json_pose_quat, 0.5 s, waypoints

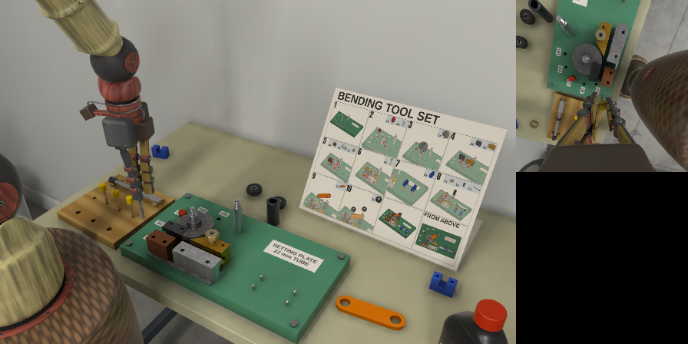R 322 131 184, 0 1 -100, -82 -57 0, 14. Base. Camera -3 -655 754, 53 65 -55, 76 -65 -3
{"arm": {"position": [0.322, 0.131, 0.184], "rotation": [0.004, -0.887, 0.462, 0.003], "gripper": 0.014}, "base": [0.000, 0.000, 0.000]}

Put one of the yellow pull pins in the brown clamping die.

{"arm": {"position": [0.325, 0.097, 0.160], "rotation": [-0.003, -0.887, 0.462, -0.001], "gripper": 0.000}}
